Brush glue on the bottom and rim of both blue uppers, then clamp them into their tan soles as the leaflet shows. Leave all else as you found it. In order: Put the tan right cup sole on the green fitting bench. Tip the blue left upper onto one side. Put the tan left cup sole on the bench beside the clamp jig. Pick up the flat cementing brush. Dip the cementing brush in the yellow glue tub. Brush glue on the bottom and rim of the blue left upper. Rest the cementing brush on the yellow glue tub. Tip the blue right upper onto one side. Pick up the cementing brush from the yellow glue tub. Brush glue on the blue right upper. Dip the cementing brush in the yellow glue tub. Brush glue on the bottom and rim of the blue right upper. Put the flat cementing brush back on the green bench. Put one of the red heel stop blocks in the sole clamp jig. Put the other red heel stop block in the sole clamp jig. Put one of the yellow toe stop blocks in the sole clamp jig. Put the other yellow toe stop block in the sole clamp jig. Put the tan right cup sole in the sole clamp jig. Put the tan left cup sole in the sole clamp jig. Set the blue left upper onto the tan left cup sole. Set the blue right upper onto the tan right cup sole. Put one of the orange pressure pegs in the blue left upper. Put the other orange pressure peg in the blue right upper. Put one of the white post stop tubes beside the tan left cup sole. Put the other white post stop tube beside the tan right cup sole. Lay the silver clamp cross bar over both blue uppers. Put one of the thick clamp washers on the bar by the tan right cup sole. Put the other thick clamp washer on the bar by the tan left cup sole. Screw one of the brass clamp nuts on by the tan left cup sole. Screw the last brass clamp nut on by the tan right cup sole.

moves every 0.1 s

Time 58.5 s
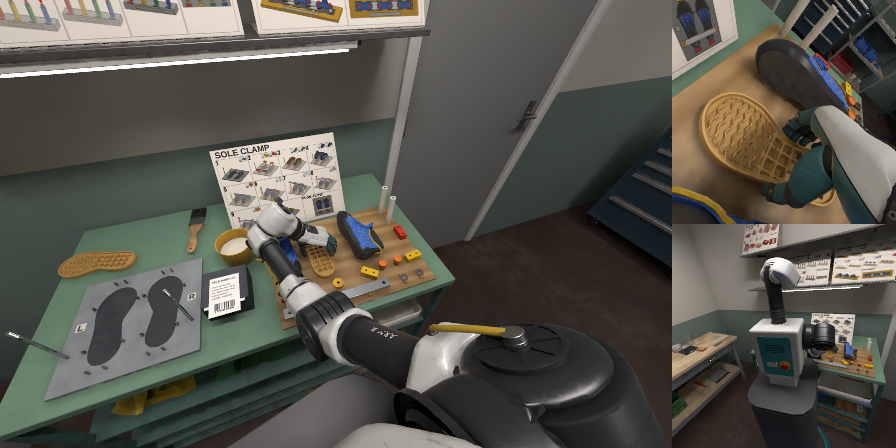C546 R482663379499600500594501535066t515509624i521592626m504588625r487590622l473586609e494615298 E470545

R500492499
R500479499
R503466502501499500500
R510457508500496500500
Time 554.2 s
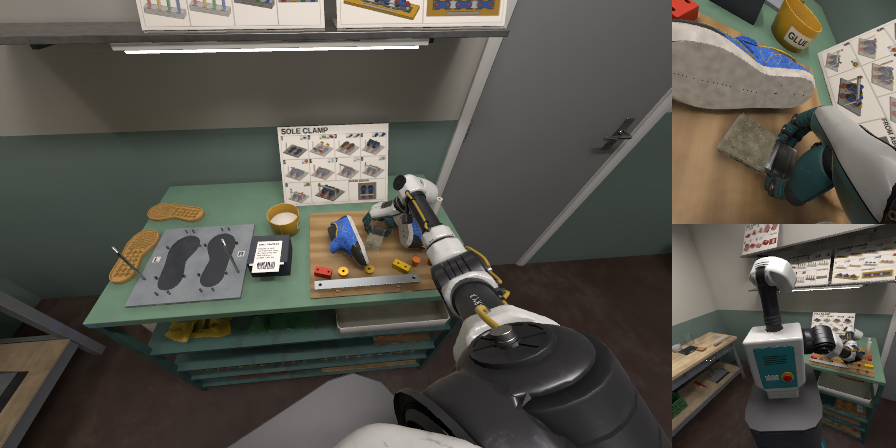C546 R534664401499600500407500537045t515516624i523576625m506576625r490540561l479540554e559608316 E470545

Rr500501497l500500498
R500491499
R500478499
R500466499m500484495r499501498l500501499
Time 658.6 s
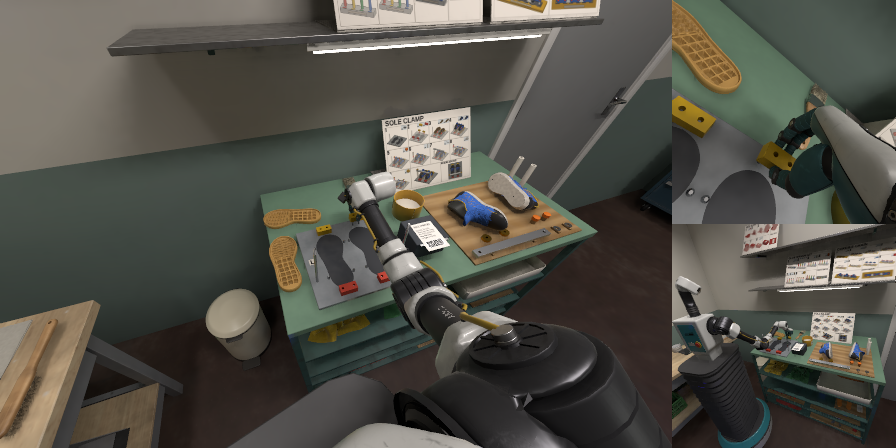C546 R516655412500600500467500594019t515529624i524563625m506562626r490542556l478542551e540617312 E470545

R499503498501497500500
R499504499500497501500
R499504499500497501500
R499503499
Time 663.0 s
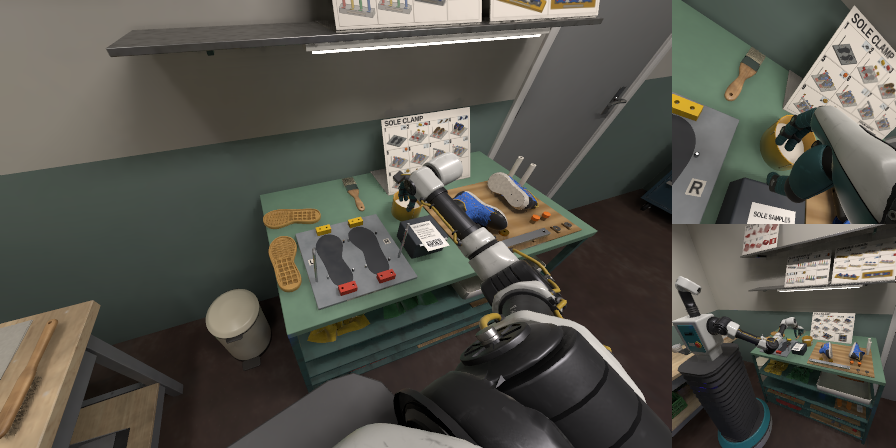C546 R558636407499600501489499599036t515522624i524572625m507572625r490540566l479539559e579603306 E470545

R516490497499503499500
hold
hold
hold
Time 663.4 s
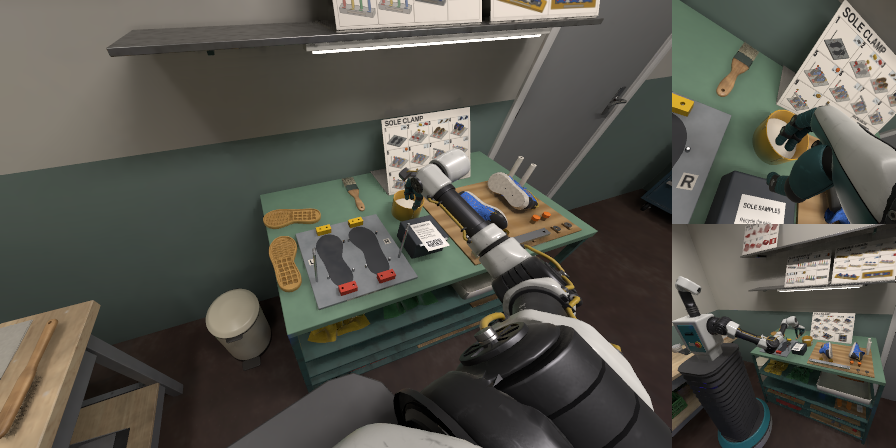C546 R560634407500600500490500599036t515522624i524572625m507572625r490540566l479539559e583600305 E470545

hold
R500499499
R500499499
hold
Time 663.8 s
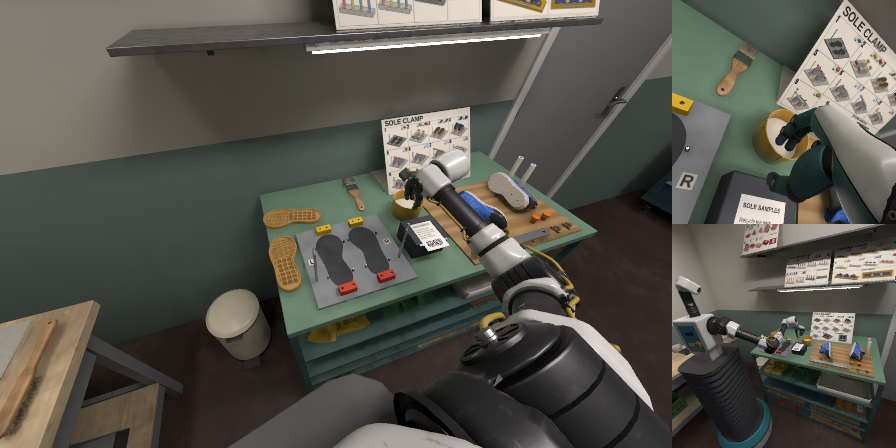C546 R560634407500600500490500599036t515522624i524572625m507572625r490540566l479539559e583600306 E470545

hold
B499500502
B496500512
B491499528
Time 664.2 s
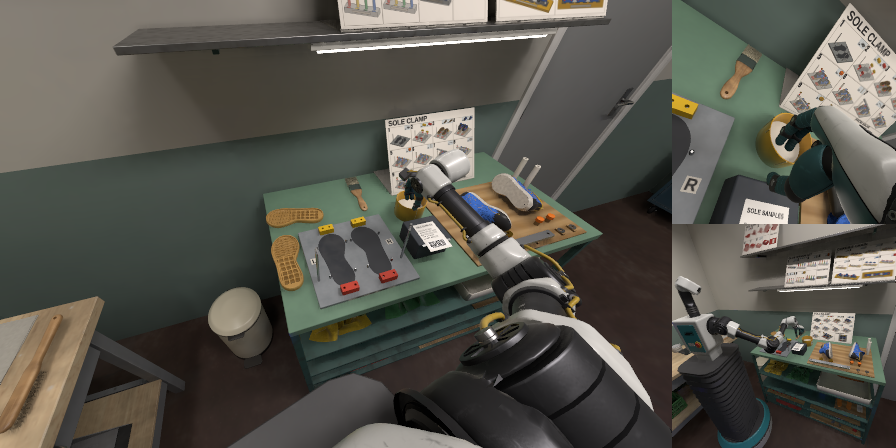C546 R561635407500600500490500599036t515522624i524572625m507572625r490540566l479539559e584600304 E470545

B485498545
B482497556
B480497560
B482497554
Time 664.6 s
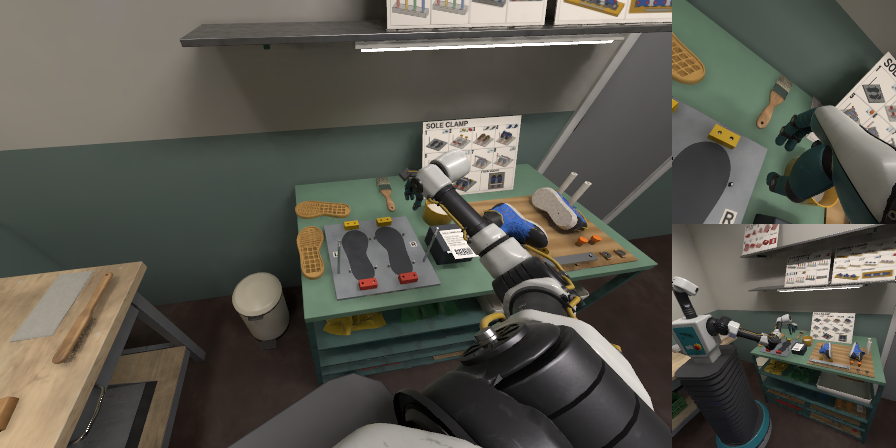C546 R561634407500600500490500599036t515522624i524572625m507572625r490540566l479539559e584600305 E470545

B486498544
B491499528
B496499512
B499498511
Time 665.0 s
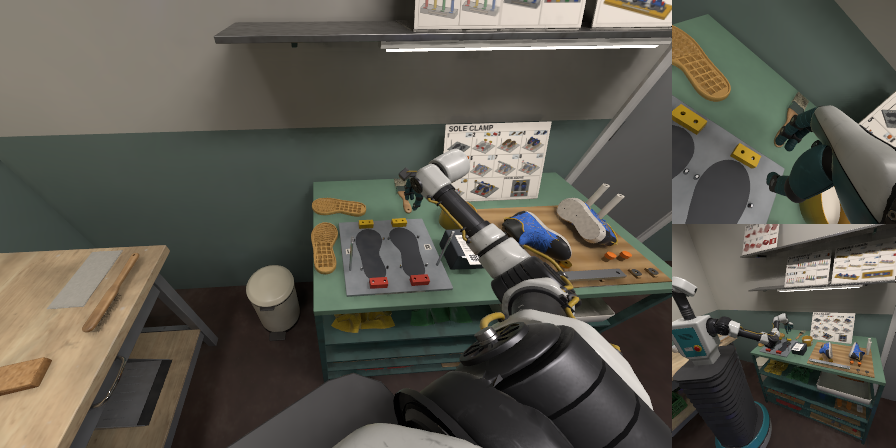C546 R560634407500600500490500600036t515522624i524572625m507572625r490540566l479539559e583600306 E470545

B499497522
B498496535
B497494547
B497493557
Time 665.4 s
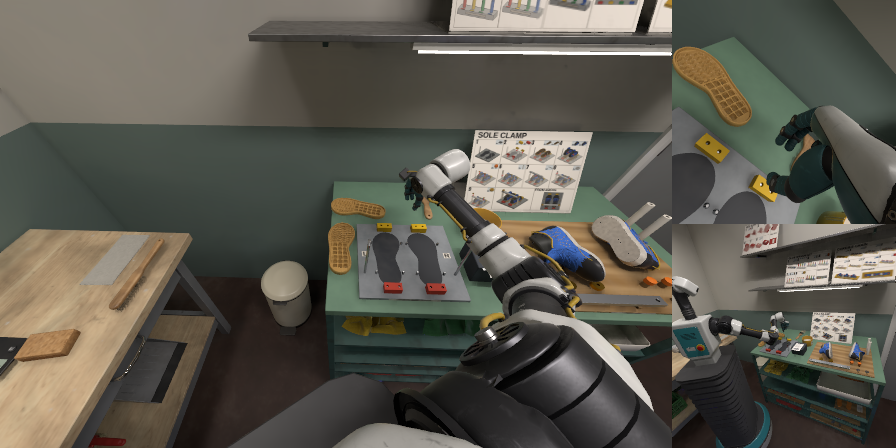C546 R561634407500600500490500599036t515522624i524572625m507572625r490540566l479539559e584600304 E470545

B496492565
B496491571
B496490574
B496490575
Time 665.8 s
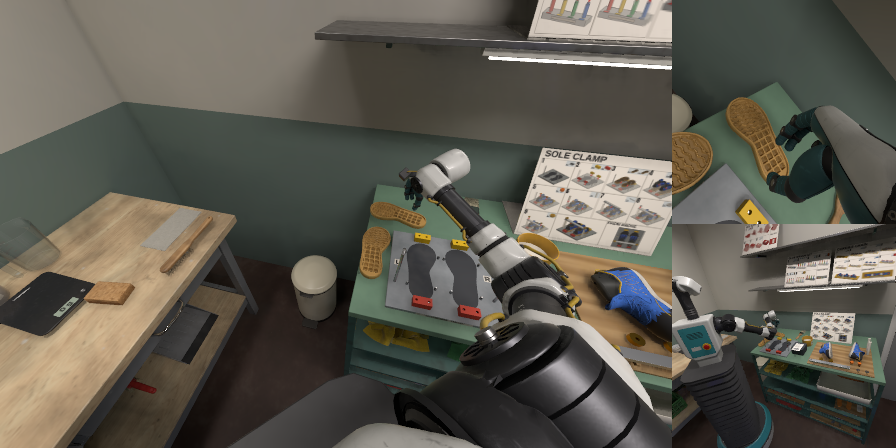C546 R560634407500600500490500599036t515522624i524572625m507572625r490540566l479539559e585600303 E470545

B496491572
B496492567
B496493561
B497494551
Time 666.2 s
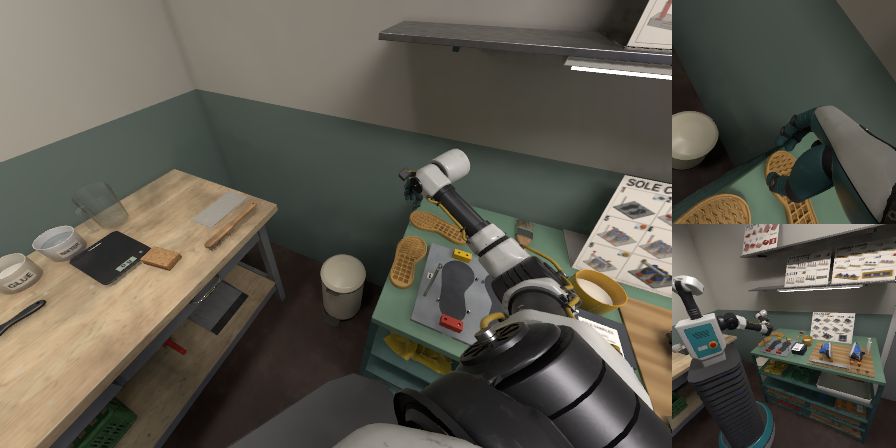C546 R560634407500600500490500599036t515522624i524572625m507572625r490540566l479539559e584600304 E470545

B498495540
B498496528
B499498515
hold
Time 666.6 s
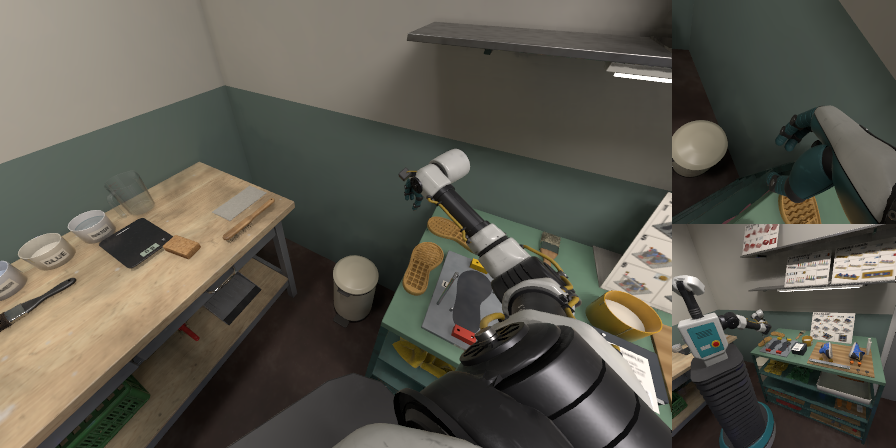C546 R560635407500600500490500599036t515522624i524572625m507572625r490540566l479539559e583600305 E470545

hold
B500500500
Rt500499500i500502500
Rt500491501i499511502m500506501r500499505l500499501
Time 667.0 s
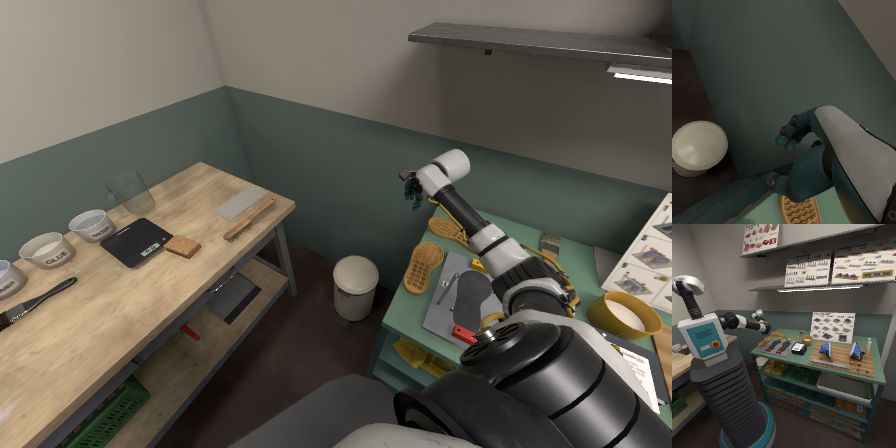C546 R560634407500600500490500599037t515521624i524573625m507573625r490540566l479539559e583600306 E470545

Rt500479501i498520502m499518502r499500526l502496514
Rt500474500i497528499m498527501r497531552l499512540
Rt500476498i498520498m498522501r496559549l494546546
Rt500485497i499513497m498517498r498559527l492567526
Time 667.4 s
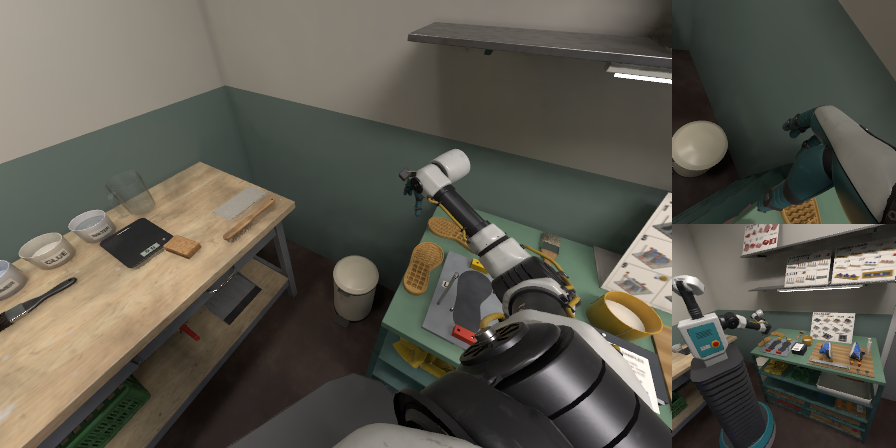C546 R560634407500600500490500599093t515492624i521602625m505600627r487580622l476564607e583600306 E470545

Rl492553503
Rt500497499r501515498l499523495
Rr500509499l501505498
Rl501503498
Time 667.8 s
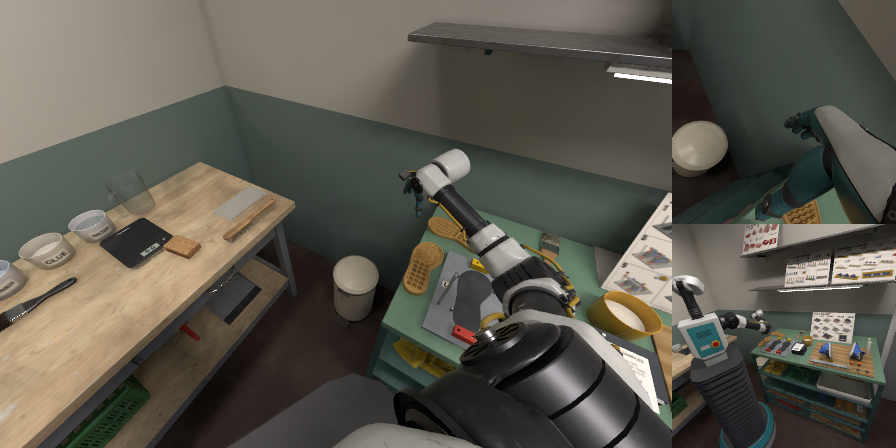C546 R560634407500600500490500599096t515488623i521605624m504606625r487605622l473602604e583600306 E470545

Rr500503500
Rt500504501i500498501m500497500r500498500l500498501
R507500498500504500500t500510501i500489501m500488500r500488500l500495503
R518503497499510500500i500489501l500495503
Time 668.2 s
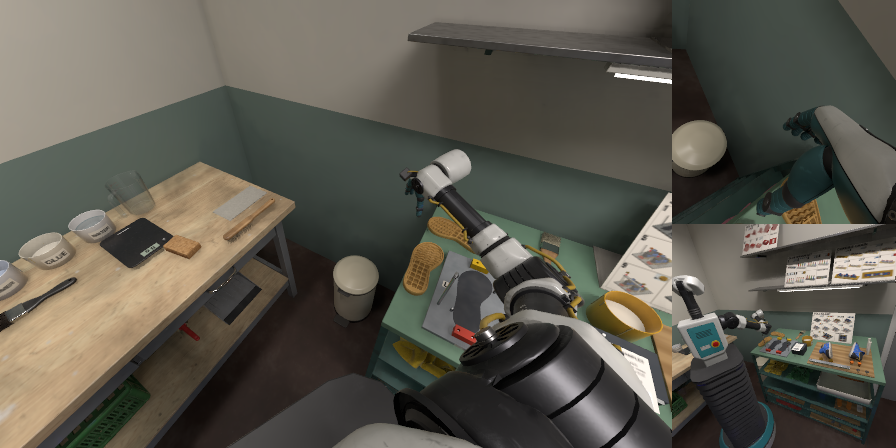C546 R563635407500600500494500600089t515494624i521598626m504599625r487599622l473598606e584600305 E470545

R534508495499518499500t500507501i500495500m500495500r500496500l500497502
R546511493499524499500m500499501r500498500l500498501
R557513491499529500500t500502500i500499500m500499500
R562514490500532500500
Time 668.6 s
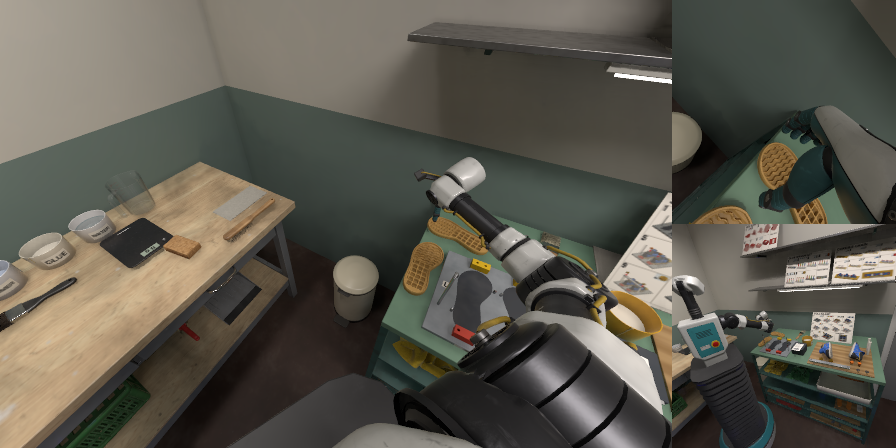C546 R583640404500600498530502595081t515499624i521595626m504595625r487595622l472596607e590595302 E470545

R561514489501532499500r500499500
R557512489501530499500
R545509491501524499500
R532506492501516499500
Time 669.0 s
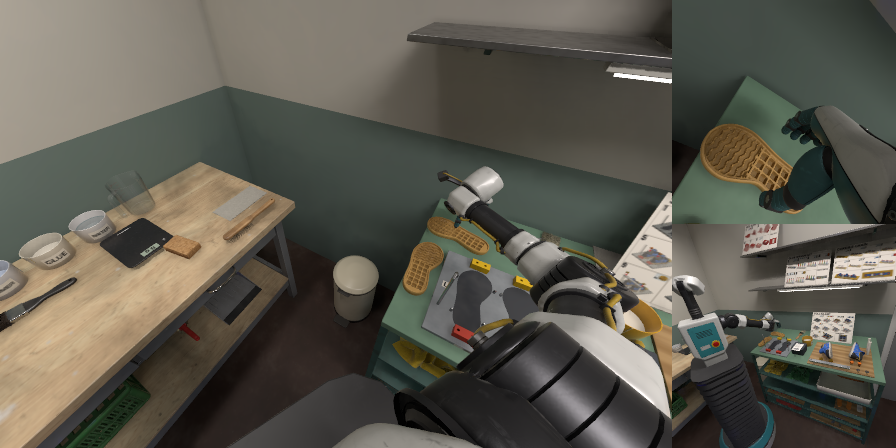C546 R604646401500600499564501577080t515500624i521594626m504594625r487595622l472596607e593592300 E470545

R518503495501509499500
R506499497501504500500
hold
hold
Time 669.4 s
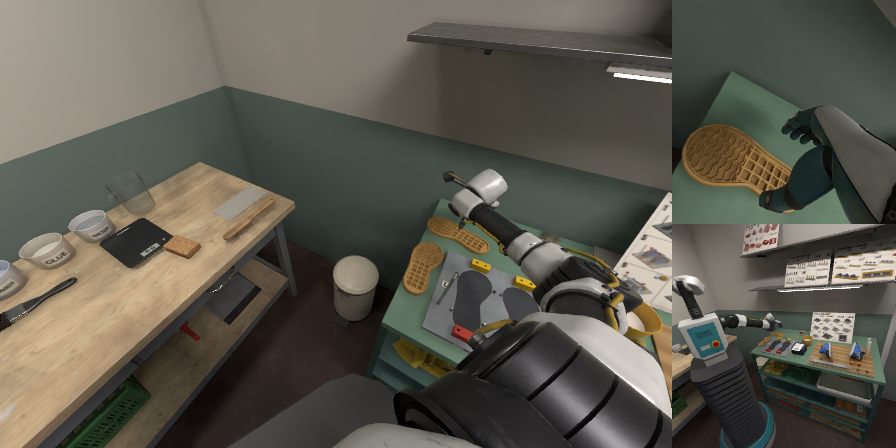C546 R608646400500600500568500573080t515500624i521594626m504594625r487595622l472596607e594592299 E470545

hold
hold
hold
hold
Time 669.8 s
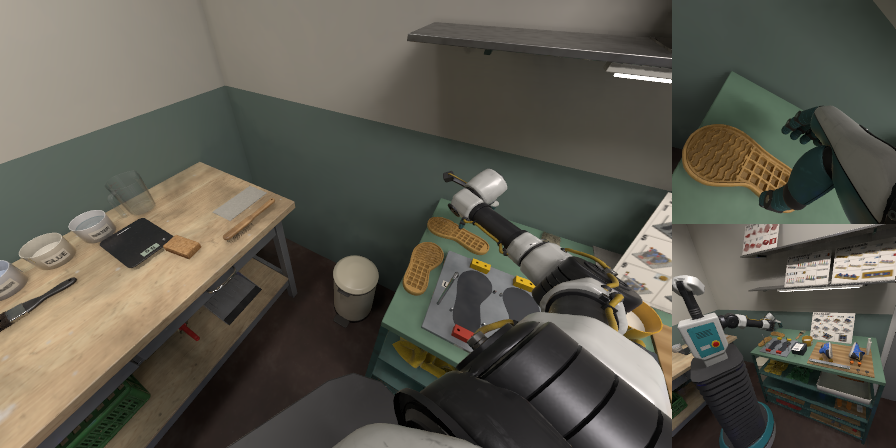C546 R608646400500600500568500573080t515500624i521594626m504594625r487595622l472596607e594592299 E470545

hold
R498511499
R498525499500501500500
R497533499
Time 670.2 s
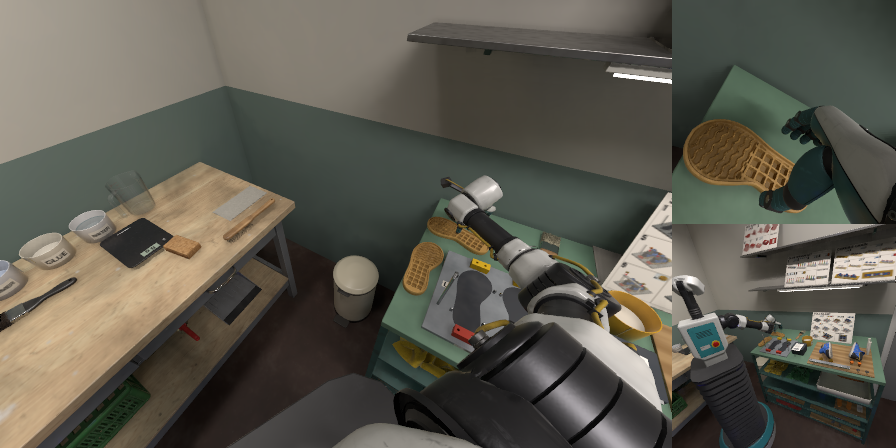C546 R607653400499600500569500573080t515499624i521594626m504594625r487595622l472596607e591597300 E470545

R498531499500501499500
R498528499500501499500
R498523499
R499513498
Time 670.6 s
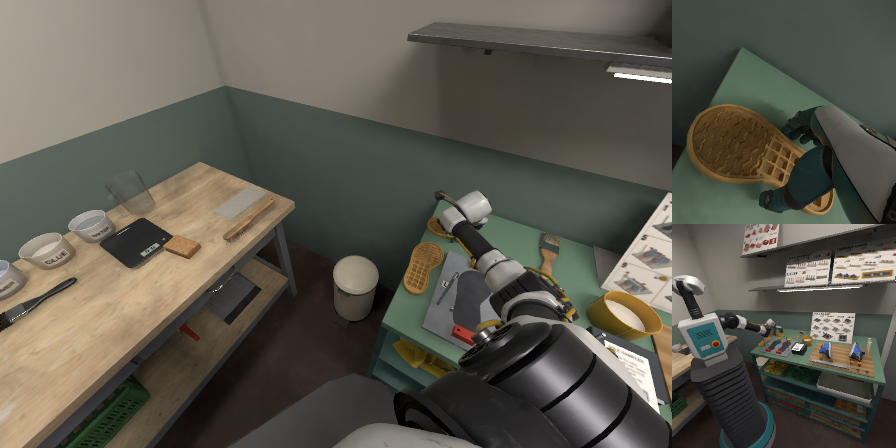C546 R607665400500600500569500572080t515499624i521594626m504594625r487595622l472596607e582605301 E470545

R499503498
hold
hold
hold
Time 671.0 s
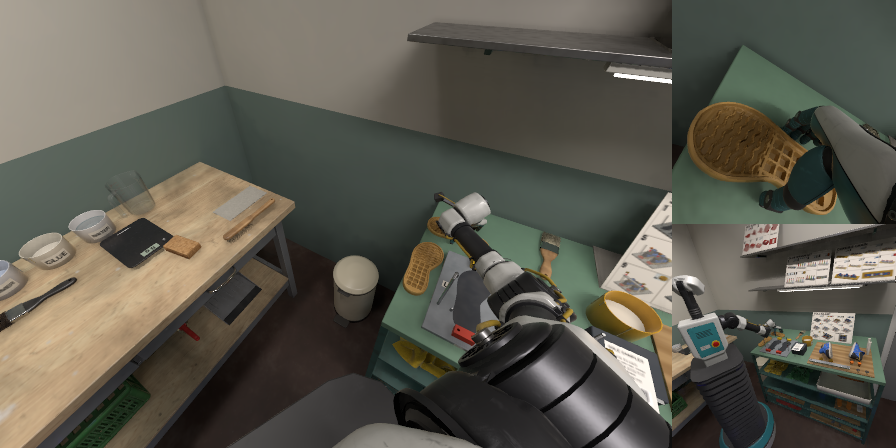C546 R607665400500600500569500572080t515499624i521594626m504594625r487595622l472596607e582606301 E470545

Rt500506500i500496500m500495500r500495500l500496502
hold
Rt500506500i500496500m500495500r500495500
Rt500506500i500502500m500495500r500495500l500495501
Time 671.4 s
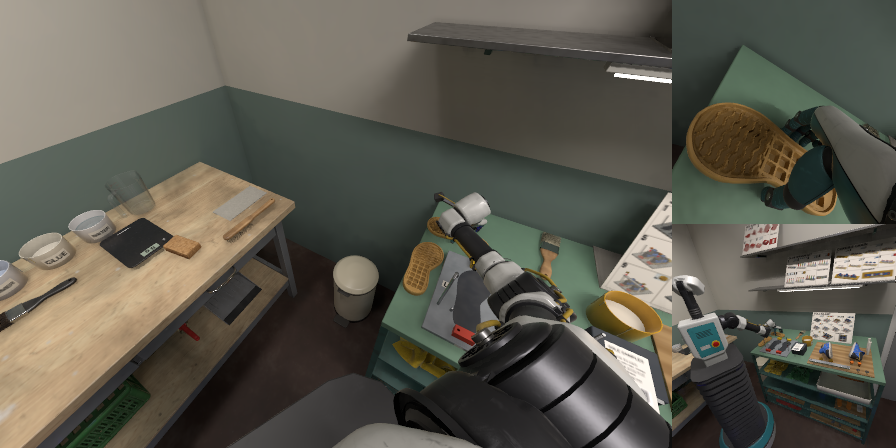C546 R607665400500600500569500572071t515504624i521591625m504589625r487590622l472592608e582606301 E470545

Rt500501500m500495500r500495500l500493501
Rt500505500i500497500m500499500l500496501
Rt500518500i500490501m500496500r500498500
Rt501530497i499484500m500494499r500497500l500501500
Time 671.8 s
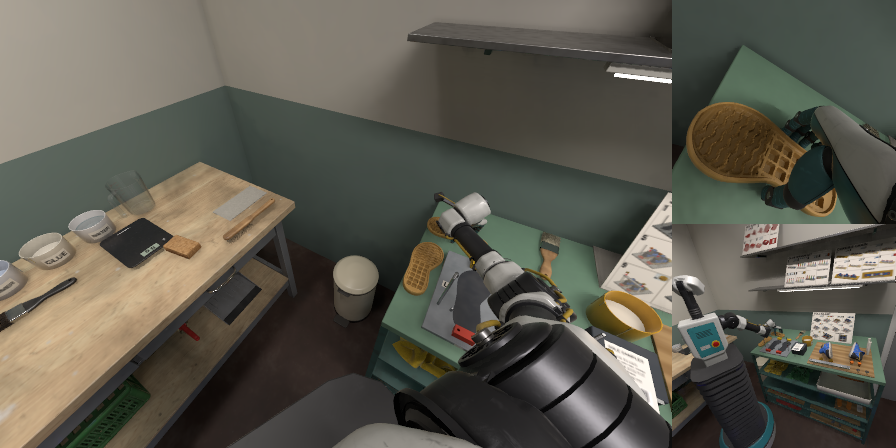C546 R607665400500600500569500572068t515506624i521590626m504588625r487587622l472587610e582606301 E470545

Rt501533496i499484500m500492499
Ri499483499m500491499l500499500
R500492499i500482499m501490499r501496500
R500482499
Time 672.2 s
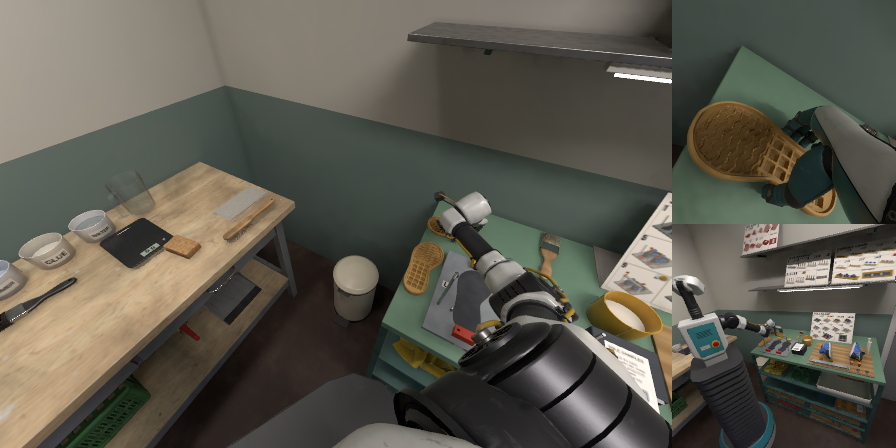C546 R607664400500600500569500572067t515507625i521590625m504588625r487587622l472586610e582605301 E470545

R500471499
R499464499
R499456499
R499451498
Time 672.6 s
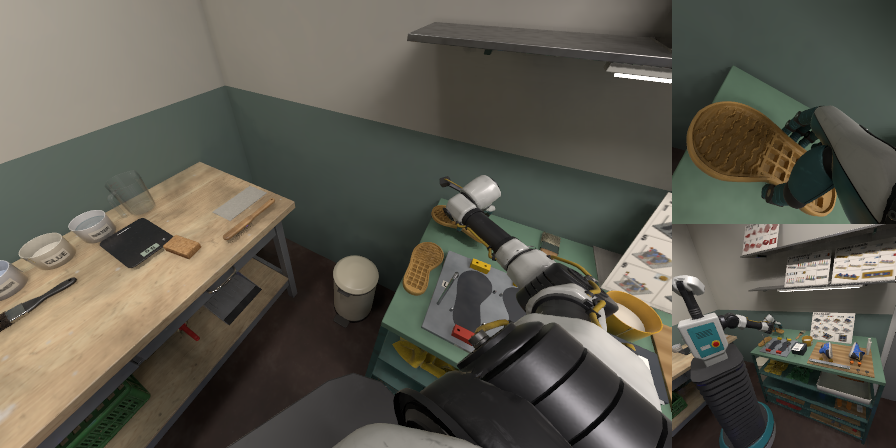C546 R607649400500600500569500572067t515507625i521590625m504588625r488587622l472586610e590597300 E470545

R499454498
R499462499
R499475499
hold
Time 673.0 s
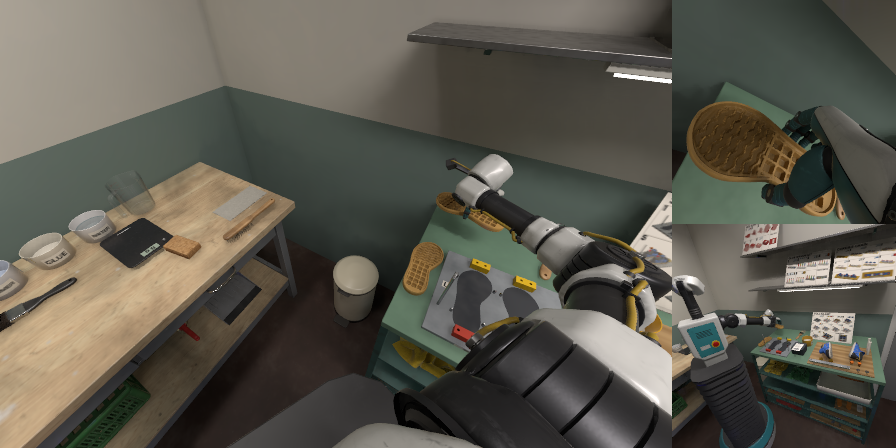C546 R607636400500600500569500572067t515507625i521590625m504588625r488587622l472586610e598583300 E470545

R499496498
hold
hold
hold
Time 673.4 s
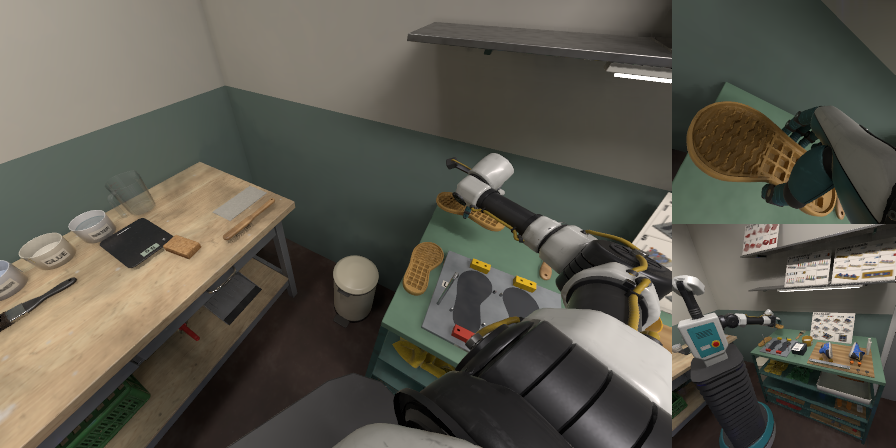C546 R607636400500600500569500572067t515507625i521590625m504588625r488587622l472586610e598582300 E470545

hold
hold
hold
hold
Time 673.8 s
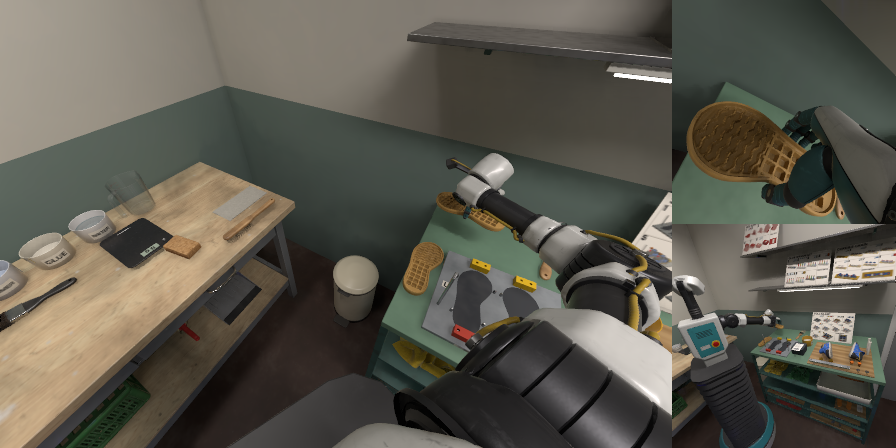C546 R607636400500600500569500572067t515507625i521590625m504588625r488587622l472586610e598582300 E470545

B501501497
B503503489
R499497498 B506507477
B509510464
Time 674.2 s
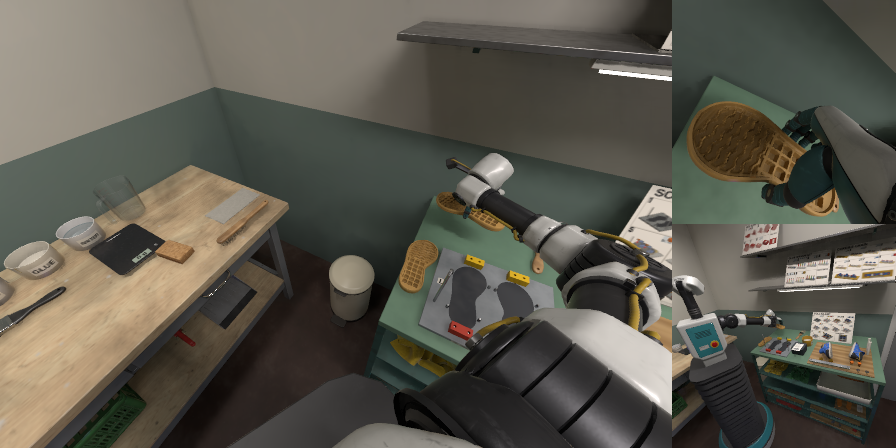C546 R606636400500600500569500572067t515507625i521590625m504588625r488587622l472586610e597582301 E470545

B512513454
B515516444
B517518436
B519520429
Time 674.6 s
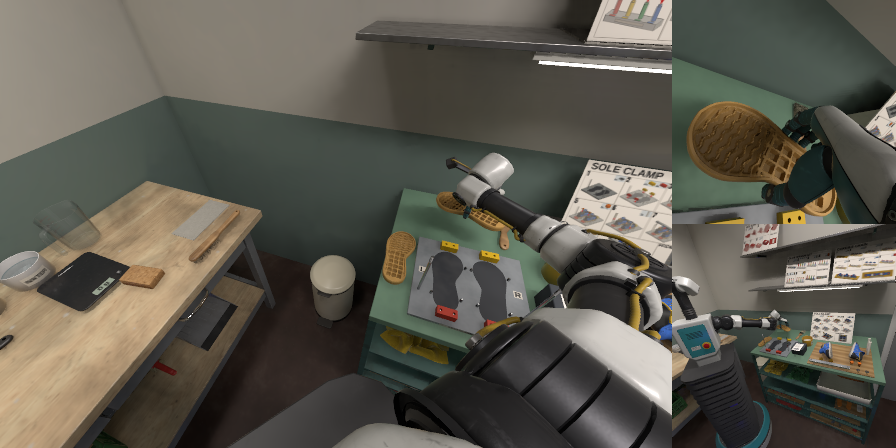C546 R607636400500600500569500572067t515507625i521590625m504588625r488587622l472586610e598582303 E470545

B520521426
B520521423
B520521423
B520521425
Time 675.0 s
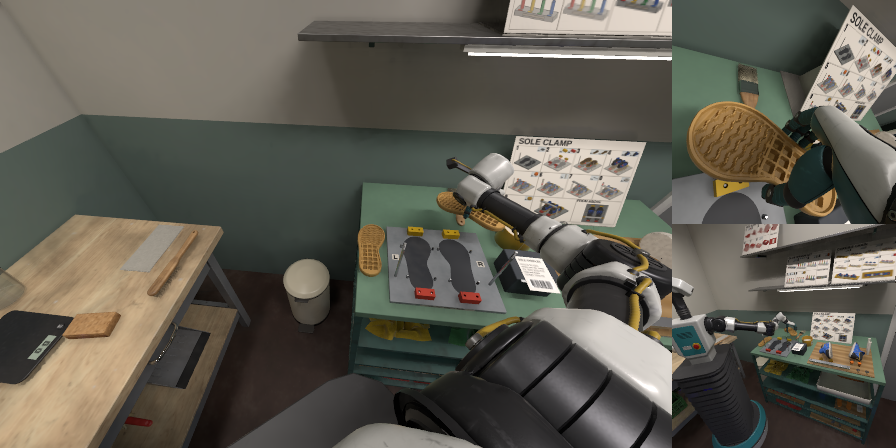C546 R607636400500600500569500572067t515507625i521590625m504588625r488587622l472586610e598582303 E470545

B519519431
B517517437
B514515445
B512513455
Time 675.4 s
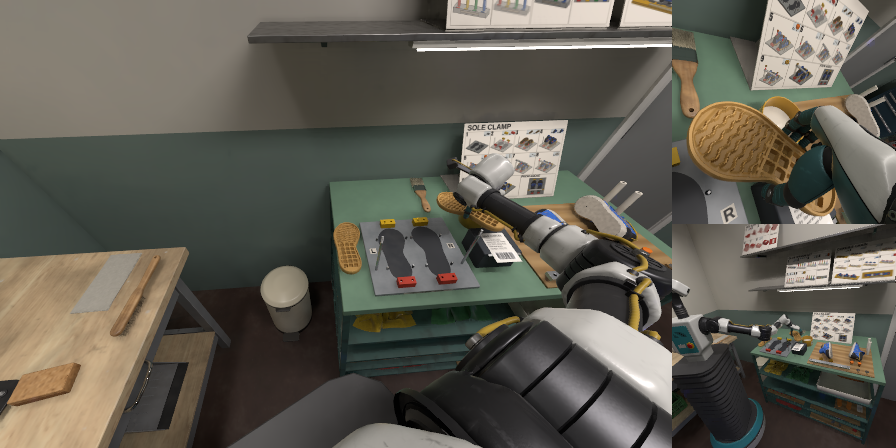C546 R608636400500600500569500572067t515507625i521590625m504588625r488587622l472586610e599582302 E470545

B509510465
B506507476
B502503490
hold
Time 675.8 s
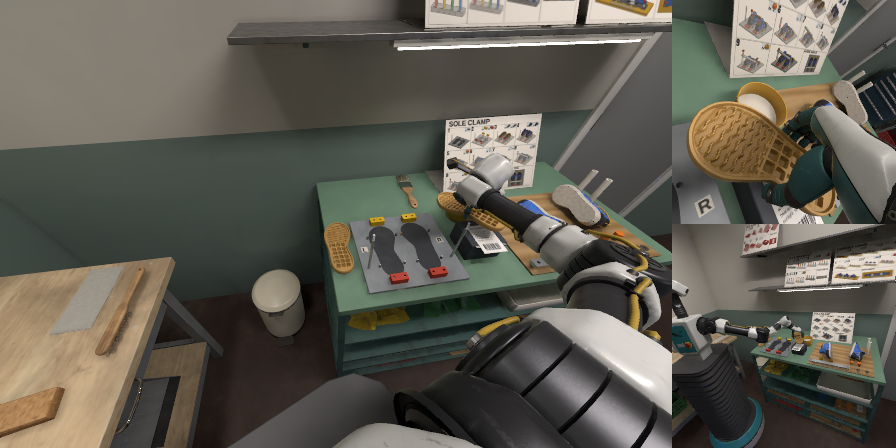C546 R608636400500600500569500572067t515507625i521590625m504588625r488587622l472586610e599582300 E470545

hold
hold
hold
R489487503501500502500
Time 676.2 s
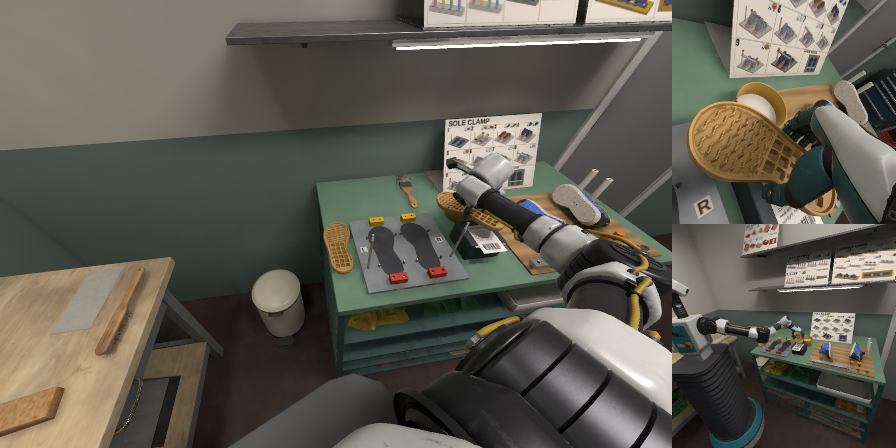C546 R607636400500600500569500572067t515507625i521590625m504588625r488587622l472586610e598582300 E470545

R479477506502502504500
R467466504503506505500
R459461498502510506500
R453458493504513506500
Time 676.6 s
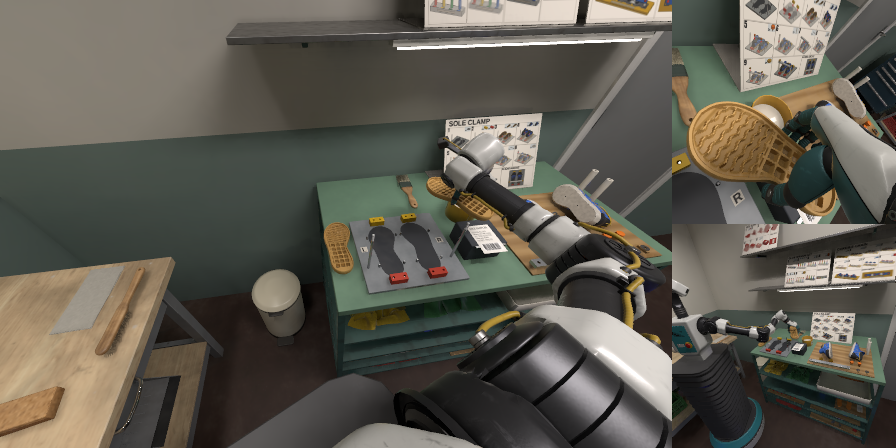C546 R592622402492600504576503565067t515507625i521590625m504588625r488587622l472586610e596582303 E470545

R452466491505514505500
R461491495504514503500
R470517501502514502500
R475537499499515500500
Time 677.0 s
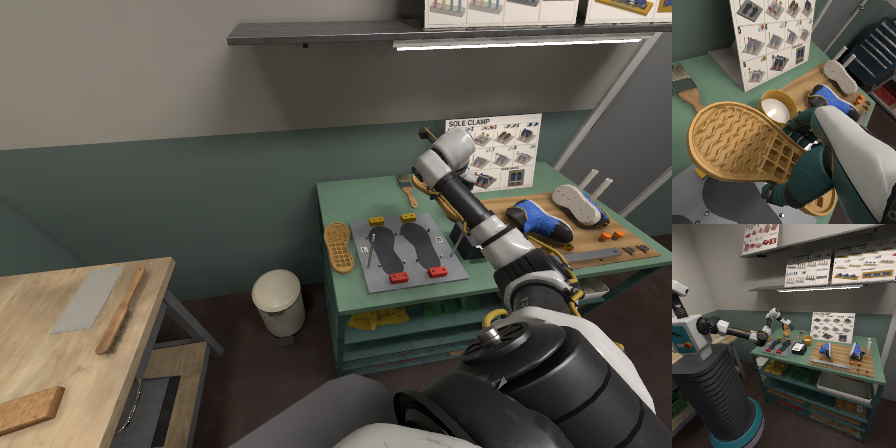C546 R578622401490599511588503548066t515507625i521590625m504588625r488587622l472586610e584597308 E470545

R481548488495517498500
R486553476493518496500
R489551469492518495500
R491545470493516495500
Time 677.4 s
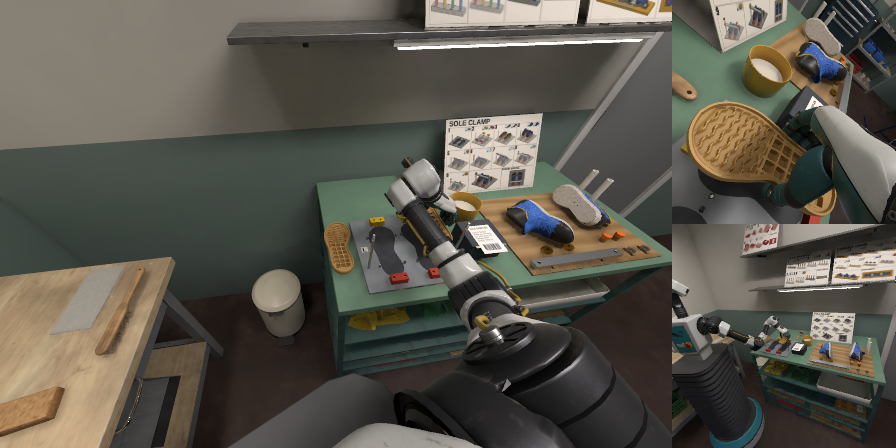C546 R573643391497600503597502524066t515507625i521589625m504588625r488587622l472586610e567612306 E470545

R494536479495511496500
R497524489497506498500
R498511495
hold
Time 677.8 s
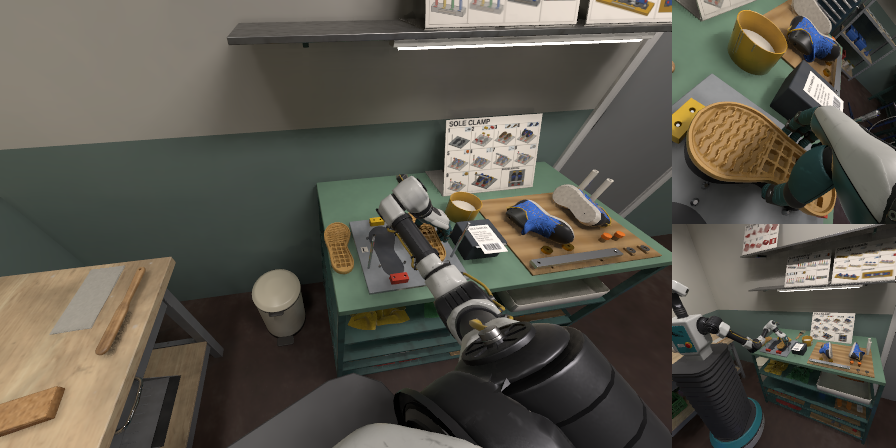C546 R572653387500600499599500516066t515507625i521589625m504588625r488587622l472586610e561618304 E470545

hold
Rt501532495i501484500m499491499r499496500
hold
R500497500
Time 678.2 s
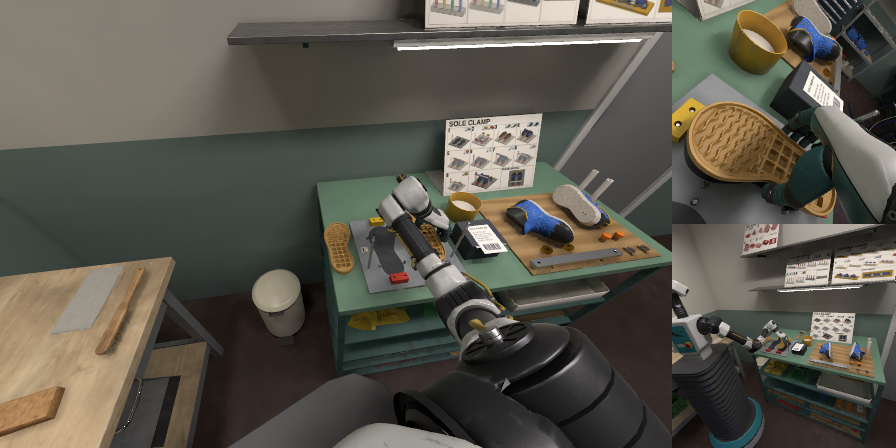C546 R572652387500600499599500516066t515507625i522590626m504588625r487587622l472586610e561618304 E470545

hold
hold
R500498499
hold
